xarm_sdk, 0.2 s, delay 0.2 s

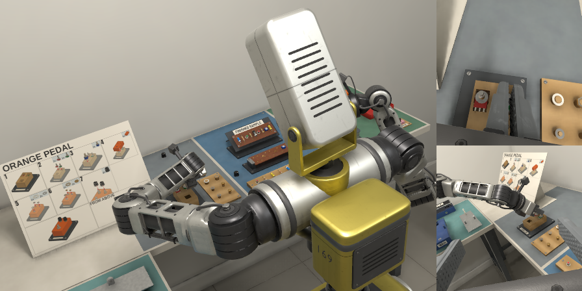R 339 -171 307, 49 84 -23, 86 -50 -3, 110. L 621 113 71, 70 -7 -71, -10 -99 0, 4. Base. Camera -596 510 982, 77 -34 -53, -48 -87 -14
right.set_servo_cartesian([338.5, -170.7, 306.7, -173.3, -76.7, 53.2])
right.set_gripper_position(850)
left.set_servo_cartesian([621.0, 112.6, 71.0, -179.9, -44.6, -6.0])
left.set_gripper_position(34)
base.move(0.0, 0.0, 0.0)

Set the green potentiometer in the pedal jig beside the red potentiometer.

right.set_servo_cartesian([338.9, -170.8, 306.7, -173.3, -76.7, 53.2])
left.set_servo_cartesian([621.1, 111.7, 69.0, -180.2, -44.4, -14.3])
left.set_gripper_position(3)
